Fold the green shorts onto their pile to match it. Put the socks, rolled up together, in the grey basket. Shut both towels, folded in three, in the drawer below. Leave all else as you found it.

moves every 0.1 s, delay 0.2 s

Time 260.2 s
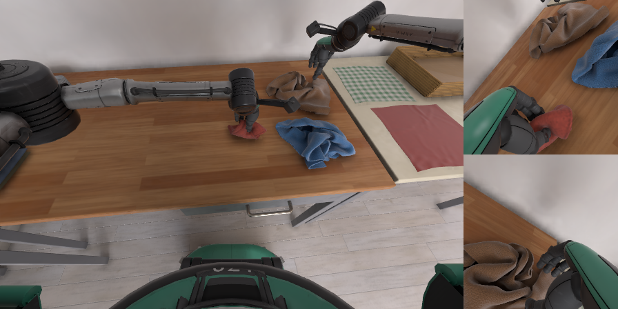C557 R572584399500600509506491599050t515515625i521579625m504579625r487580622l472582610e595522290 L514600341499600494476494403008t516462623i521439626m504439625r487445622l472443609e426539299 E500549

L499500503490497502500m501508497
L499500502490498502500
L499500502490498502500
L499501503490497502500
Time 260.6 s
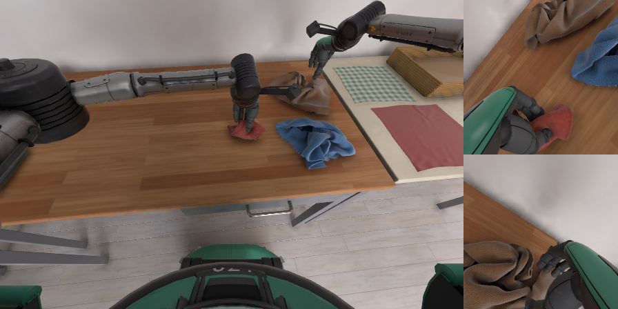C557 R572584399500600509506491599050t515515625i521579625m504579625r487580622l472582610e595522290 L514601342497598480480479404008t516462623i521440626m504440625r487445622l472444609e429539299 E500549

L499501503490497502500
L499501504490497502500m500507498e511497502
L499501504491497501500
L498501504491496501500t501480492
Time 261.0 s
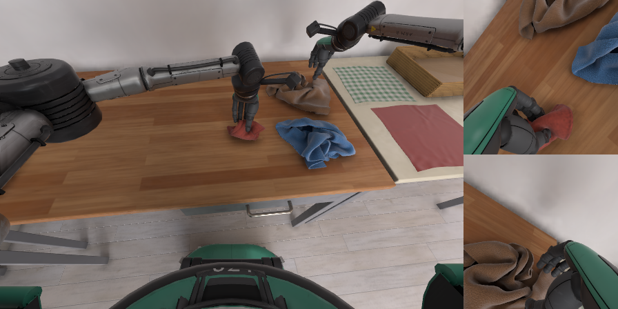C557 R572584399500600509506491599050t515515625i521579625m504579625r487580622l472582610e595522290 L513601343495593463485462408008t516463624i521440625m505440625r487445622l472444609e435539301 E500549

L498501503490496501500m500507497r500501500
L498501504490496501500
L498501505491496501500
L498502505491496501500i500513496
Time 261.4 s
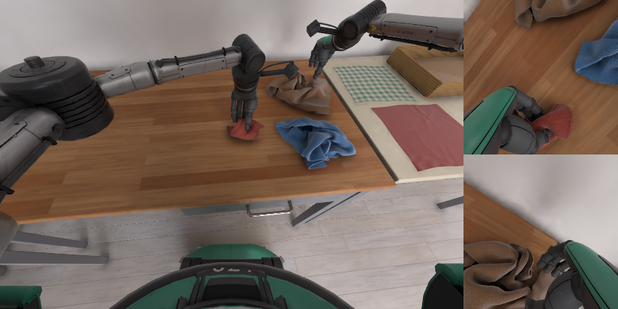C557 R572584399500600509506491599050t515515625i521579625m504579625r487580622l472582610e595522290 L513601344495587451490451413008t516463624i521440625m504440625r487446622l472444609e439540301 E500549

L498502505490495501500
L498502506490495500500
L498502506492496500500i499513495m500507497l500501500
L498502505493497501500r500501500
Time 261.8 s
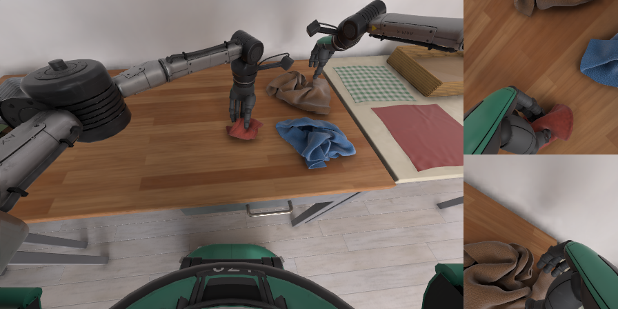C557 R572584399500600509506491599050t515515625i521579625m504579625r487580622l472582610e595522290 L512602346498579439497439421007t516463624i522441626m504440625r487446622l472444609e445541301 E500549

L499501503495498501500
L499500502496498500500t502479492
hold
hold
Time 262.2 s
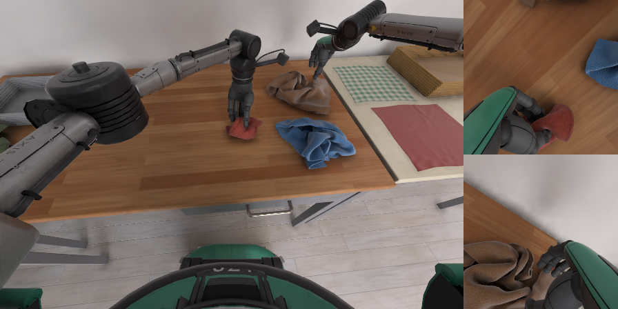C557 R572584399500600509506491599050t515515625i521579625m504579625r487580622l472582610e595522290 L511602347500573431500431427007t516463624i522442625m504441625r487447622l472445609e453541300 E500549

Lt502478491
hold
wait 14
L500501501501501500500m501507498
L500501502502501500500t501481493i499511496
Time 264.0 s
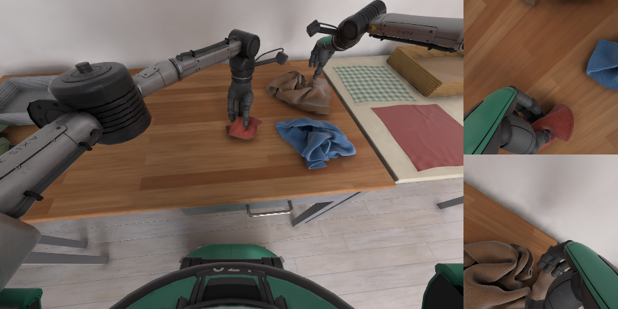C557 R572584399500600509506491599050t515515625i521579625m504579625r487580622l472582610e595522290 L511602348501572431501431428007t516463624i522442625m504441625r487447622l472445609e454541300 E500549

L500501502504501500500t501485495i499509497m501505498
L500502503505502500500t501487496i499508498
L499502504506503500500t500490497i499506498m500503499r500499500l500498500
L499503504508503500500t500497499i500502499m500501500r500495500l500495500
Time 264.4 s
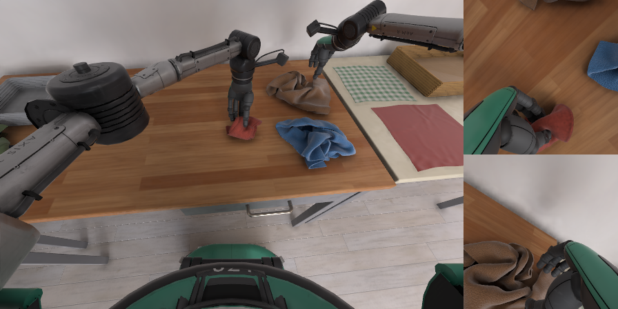C557 R572584399500600509506491599050t515515625i521579625m504579625r487580622l472582610e595522290 L511603349500575434499434425008t516464624i521441625m504441625r487447622l472445609e453541300 E500549

L499502504508502500500t499504500i500496500m500496500r501490500l500492500
L500501503508501500500t499502500i500499500m500499500r501494500
L500500503508501500500t499506500i500495500m500495499r500493500l500492500
L500500503509501500500t499503499i500498499m500499499r500498500l500497500
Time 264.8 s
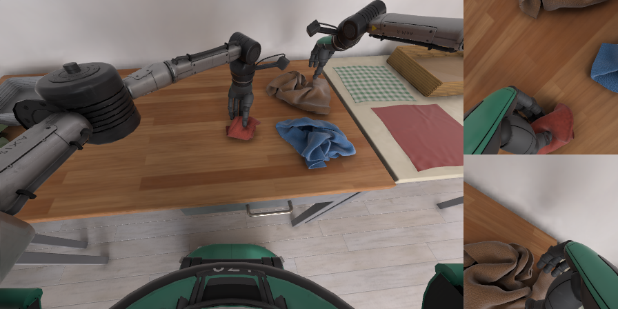C557 R572584399500600509506491599050t515515625i521579625m504579625r487580622l472582610e595522290 L511605351497583444496444418015t515468625i521438626m504438626r488439622l472438609e448541301 E500549

L499501502509500500500t499506499i500495499m500495499r500495500l500495500e488496500
L499501502508500499500t500502500i500498500m500499500r500498500l500498500
L500500502508500499500t500503500i500496500m500496500r500495500l500495500
L500501501508500500500t501503500i500496500m500497500r500495500l500495500
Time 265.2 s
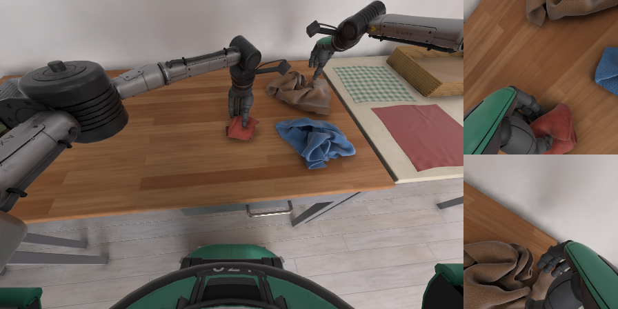C557 R572584399500600509506491599050t515515625i521579625m504579625r487580622l472582610e595523290 L511606352497588453496453412023t514473624i521435625m504434625r488435622l472433609e444541301 E500549

L500500502508500500500m500496500
L500500502508500499500t500502500l500497500
L500500501509500499500t500503500i500497500m500497500r500497500l500497500
L500500501509500500500t500503500i500497500m500497500r500497500l500497500
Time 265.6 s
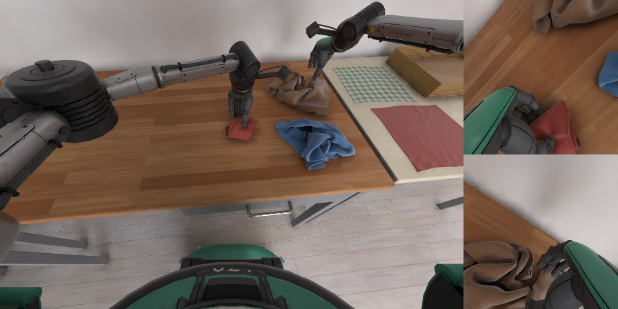C557 R572585399500600509506491599050t515515625i521579625m504579625r487580622l472582610e595523290 L511606354498594466495466406031t515476624i521430625m504430625r488430622l472428609e439541301 E500549

L500500501508500500500t500504500i500497500m500497500r500497500l500497500
L501500500508500499500i500497500m500497500r500497500l500497500
L500500500507500499500t500503500
L500499499506500500500i500498500m500498500r500498499l500498500
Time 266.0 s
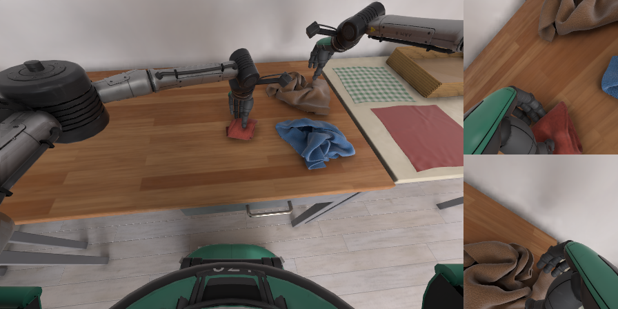C557 R572585399500600509506491599050t515515625i521579625m504579625r487580622l472582610e595523290 L511606355499598478495478403038t515480624i521427625m504427625r488426622l472424609e436541300 E500549

L500499499505500500500e497496501
L500499500504500500500r500499500
L500500500
hold
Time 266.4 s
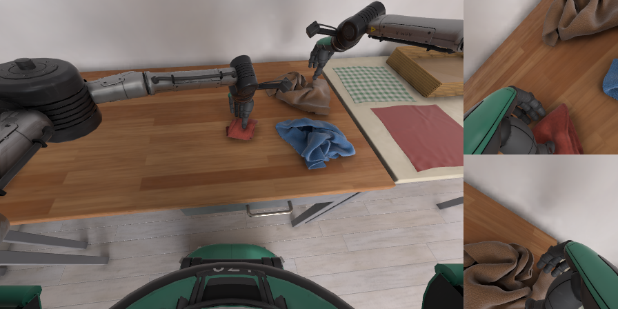C557 R572584399500600509506491599050t515515625i521579625m504579625r487580622l472582610e595522290 L511606355499599485495485401041t515481624i521425625m504425625r488424621l472422609e434540300 E500549

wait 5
L500499500t501502500i500499500m500499500r500499500l500499500
L500498500501500500500t501504500i500497500m500497500r500497500l500497500
L500496499502500500500
L499495498502501500500i500497500m500497500l500497500
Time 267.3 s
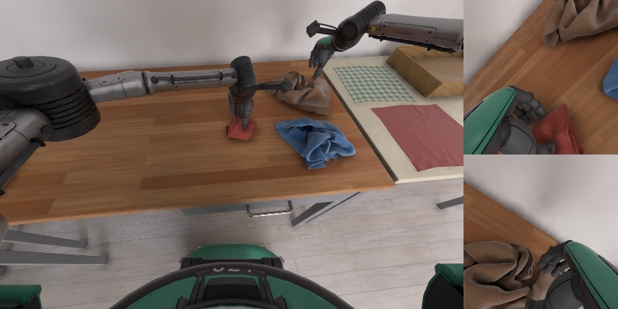C557 R572584399500600509506491599050t515515625i521579625m504579625r487580622l472582610e595522290 L511606355499599486495486401044t515483624i521424625m504424625r487423622l472421609e434539300 E500549

L499494498502501500500t500503500i500496500m500497500r500497500l500497500
L500494498503501500500i500497500
L500494497503501500500t500505500i500496500m500496500r500495500l501496500
L500496497503501500500t500502500i500498500m500498500r500498500l500498500
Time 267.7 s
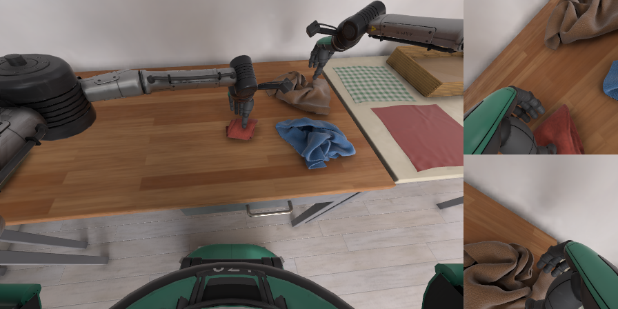C557 R572584399500600509506491599050t515515625i521579625m504579625r487580622l472582610e595522290 L511604354499599489494489401051t515486624i521420625m504420625r487420622l472418609e433539300 E500549

L500497497502501499500t500506500i500494500m500494500r500494500l500495500
L499498497502501499500t500502500i500498500m500498500r500498500l500498500
L499499496502501500500t500507500i500494500m500493500r500493500l501497500
L499500495502501500500t500502500i500499500m500499500r500499500l500499500
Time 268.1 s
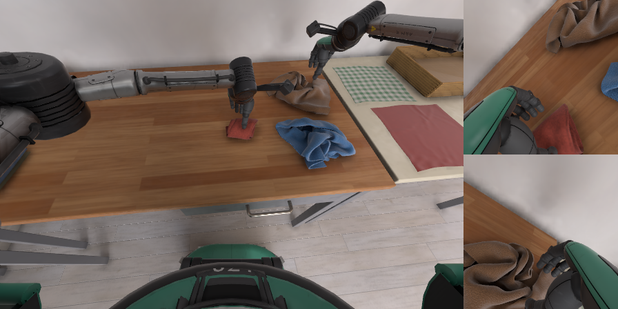C557 R572584399500600509506491599050t515515625i521579625m504579625r487580622l472582610e595522290 L511602353500600493492493401060t515491624i521415625m504416625r487415622l472413609e431538300 E500549

L499500495502501500500t500506500i500494500m500494500r500494500l500496499
L499500495502501500500t500501500i500499500m500499500r500499500l500498499
L500500494502501500500t500506500i500493500m500493500r500494500l500494498
L499500494502501500500t500501500i500499500m500499500r500499500l500498499
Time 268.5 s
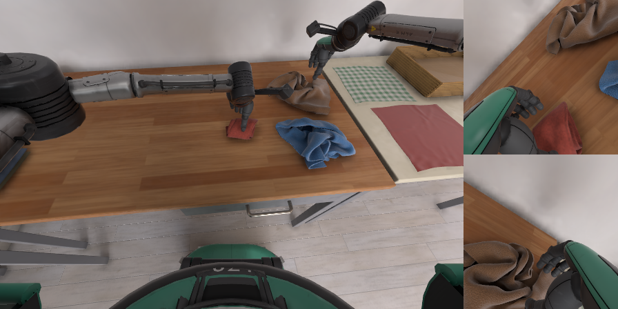C557 R572584399500600509506491599050t515515625i521579625m504579625r487580622l472582610e595522290 L511602351500600496491496401071t515496624i521410625m504410625r487409622l472409609e428538300 E500549

L499500494502501500500t500507500i500494500m500494500r500494500l500494498
L499500495502501500500t500502500i499499500m500499500r500498500l500498499
L499500496t500507500i499493500m500493500r500493500l500494498
Lt500510499i500491499m500490500r500491500l500492496
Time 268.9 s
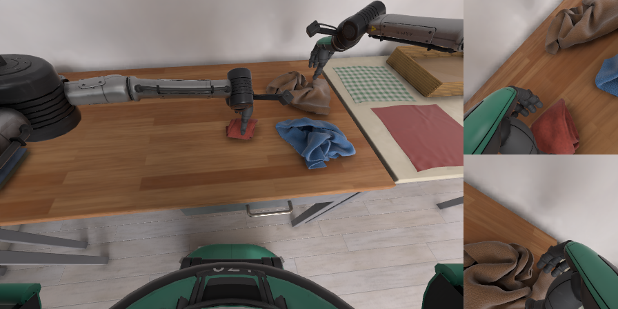C557 R572584399500600509506491599050t515515625i521579625m504579625r487580622l472582610e595522290 L511602349500600499489499401079t515500624i521406625m504406625r487406622l472405607e427538299 E500549

L500499498m500490500
Li500495500r500494499l500496498
hold
hold
